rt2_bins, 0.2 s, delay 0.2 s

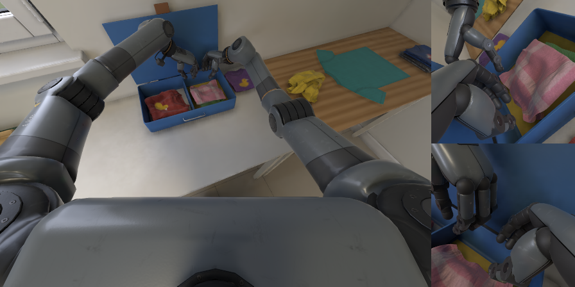R 756 37 102, 1 38 -93, 82 52 23, 33, tips 17 22 123, 26 71 125, 6 72 125, -15 72 121. L 723 126 108, 13 5 -99, -26 97 1, 18, tips 17 -30 123, 25 -64 125, 6 -64 124, -14 -64 121. Base. Head 0 63. Camera 113 0 577, 45 0 -89, 0 -100 0

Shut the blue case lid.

0 128 125 138 128 128 128 168 128 128 128 128 128 128 128 128 128 128 128 128 125 129 138 128 126 132 207 128 128 128 128 128 128 128 128 128 128 128 128 128 128 128 128 128
